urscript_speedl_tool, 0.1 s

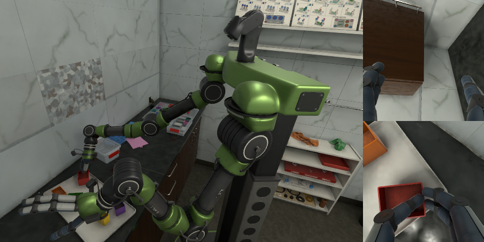R -521 804 856, -34 94 -7, -38 -7 92, 0, tips 0 -7 144, 12 6 146, -12 6 146. L -318 467 308, -93 14 -33, 10 98 14, 126, tips 0 75 145, 12 -74 147, -12 -74 147. Base. Camera 866, 3 46 89, 100 -6 0

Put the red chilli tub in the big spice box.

speedl(in_tool([0.053, 0.017, -0.186, 0.02, -0.01, 0.06]), a=5) # right
rq_move(255) # right
set_thumb([0.000, 0.009, -0.004]) # right
set_index([0.000, 0.000, 0.000]) # right
set_middle([0.000, 0.000, 0.000]) # right
speedl(in_tool([0.000, 0.000, 0.000, 0.00, 0.00, 0.00]), a=5) # left
rq_move(0) # left
set_thumb([0.000, 0.000, 0.000]) # left
set_index([0.000, 0.000, 0.000]) # left
set_middle([0.000, 0.000, 0.000]) # left
set_base([0.000, 0.000, 0.00])
